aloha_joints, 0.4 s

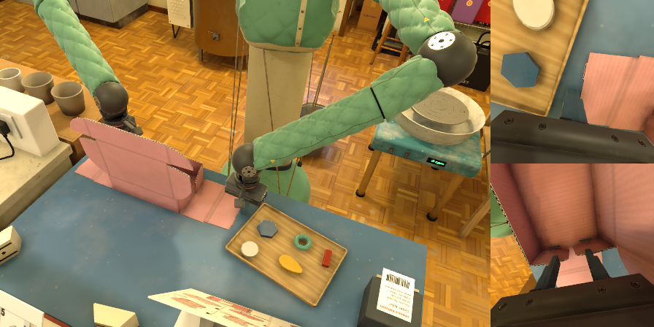R joints 79 75 -107 117 71 -65 -28, 598 -457 81, 4 -1 -100, 96 -26 4, 49. L joints 89 14 -124 94 85 -56 62, 703 -65 16, 0 0 -100, -35 -94 0, 0. Torso joints 793. Camera 1379 -34 888, -71 -4 -71, -11 99 5
[1.550, 0.240, -2.163, 1.646, 1.484, -0.972, 1.084, 0.00, 1.386, 1.308, -1.876, 2.047, 1.242, -1.140, -0.482, 0.44, 0.793]

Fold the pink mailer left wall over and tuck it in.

[1.541, 0.229, -2.161, 1.635, 1.480, -0.973, 1.089, 0.00, 1.371, 1.302, -1.885, 2.037, 1.239, -1.123, -0.479, 0.46, 0.792]
